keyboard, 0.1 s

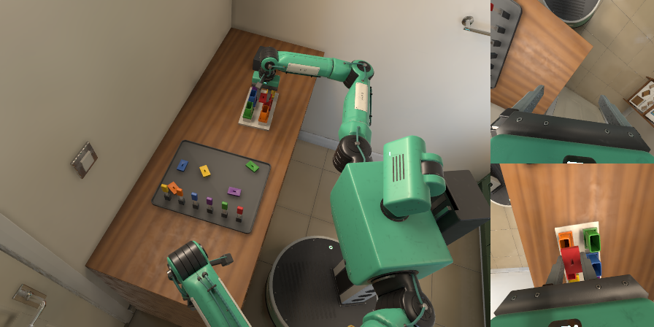R 143 1071 1049, -1 100 -2, -98 0 22, 31. L -84 960 224, 0 100 0, 11 0 -99, 110. Base. Camera 2052, 5 84 55, 100 -6 0

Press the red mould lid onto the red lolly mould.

R> d8 w18 e1 x31
